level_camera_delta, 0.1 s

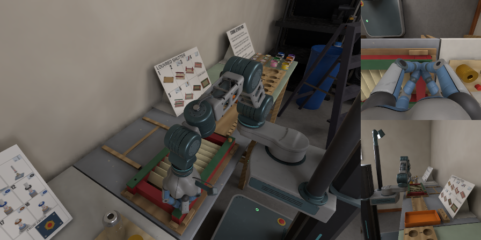R 6 612 391, -1 100 0, -98 -1 -19, 4, tips 0 -12 156, 10 0 156, 0 11 156, -10 0 155. Base. Camera 696, 0 59 81, 100 -1 0

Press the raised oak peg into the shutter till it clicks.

R500513501500500500496t500502499i496500498m500496498r504500498 B500500500
